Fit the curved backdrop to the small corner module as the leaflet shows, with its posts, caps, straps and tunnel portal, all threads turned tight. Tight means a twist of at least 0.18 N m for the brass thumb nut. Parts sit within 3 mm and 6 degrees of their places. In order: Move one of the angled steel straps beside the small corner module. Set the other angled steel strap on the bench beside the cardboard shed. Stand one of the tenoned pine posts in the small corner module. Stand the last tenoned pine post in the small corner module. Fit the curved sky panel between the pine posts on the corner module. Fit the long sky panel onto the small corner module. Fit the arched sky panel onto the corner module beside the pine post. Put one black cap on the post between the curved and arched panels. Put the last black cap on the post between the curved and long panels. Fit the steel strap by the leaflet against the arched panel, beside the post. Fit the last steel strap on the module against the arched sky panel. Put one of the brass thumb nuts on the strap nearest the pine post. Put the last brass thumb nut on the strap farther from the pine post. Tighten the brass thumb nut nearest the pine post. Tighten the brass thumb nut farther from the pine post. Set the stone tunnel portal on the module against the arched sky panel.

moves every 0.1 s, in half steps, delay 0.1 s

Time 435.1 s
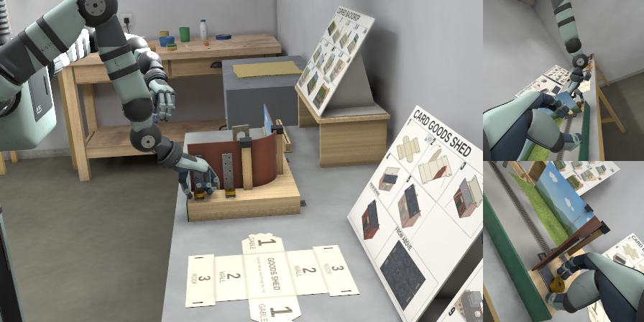C520 R468628551508599508594490534034t513516604i520563606m505563605r492534555e426516528 L439597606496589455442534574039t513487605i520435606m505435606r492466556e376553692

R500498496500436500500
R500498496500436500500
R499498498502436499500
R497500499502436499500
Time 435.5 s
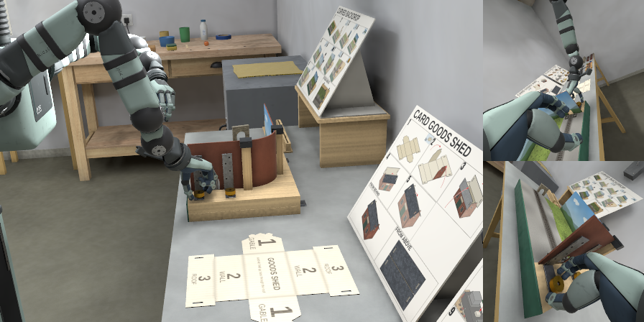C520 R468628551503599511568490573034t513516604i520563606m505563605r492534555e430520517 L439597605495589456442534574039t513487605i520435606m505435606r492466556e376553692

R497500499500436500500
R499498498500440500500
R498498496500464500500
R497500497500488500500
